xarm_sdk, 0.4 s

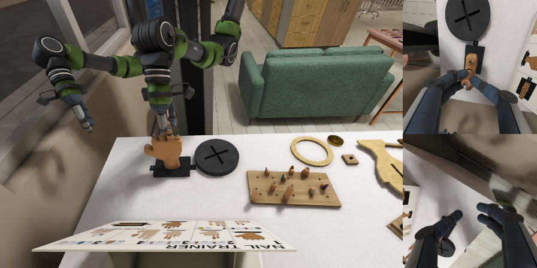R 353 -450 174, 20 7 -98, -92 -33 -21, 25, tips 0 -22 146, 12 21 147, -12 21 147. L 480 -193 215, -12 2 -99, 96 -25 -12, 4, tips 0 9 143, 12 -11 146, -12 -14 146. Camera 920 -194 584, -70 16 -69, 26 97 -3
right.set_servo_cartesian([352.6, -450.3, 174.3, -168.1, -0.1, -70.5])
right.set_gripper_position(172)
right.move_thumb(0.0, -21.9, 145.7)
right.move_index(11.5, 20.7, 146.5)
right.move_middle(-11.5, 20.7, 146.5)
left.set_servo_cartesian([480.4, -193.2, 214.8, -173.1, 0.6, 75.4])
left.set_gripper_position(29)
left.move_thumb(0.0, 8.8, 143.0)
left.move_index(11.5, -11.3, 145.7)
left.move_middle(-11.5, -14.0, 146.2)

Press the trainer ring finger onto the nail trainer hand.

right.set_servo_cartesian([352.7, -450.4, 174.0, -168.1, -0.1, -70.5])
right.set_gripper_position(173)
right.move_thumb(0.0, -21.7, 145.9)
right.move_index(11.5, 20.6, 146.7)
right.move_middle(-11.5, 20.6, 146.7)
left.set_servo_cartesian([480.8, -193.3, 214.8, -173.3, 0.6, 75.4])
left.set_gripper_position(86)
left.move_thumb(0.0, 13.7, 142.5)
left.move_index(11.5, -15.0, 145.3)
left.move_middle(-11.5, -18.7, 146.1)
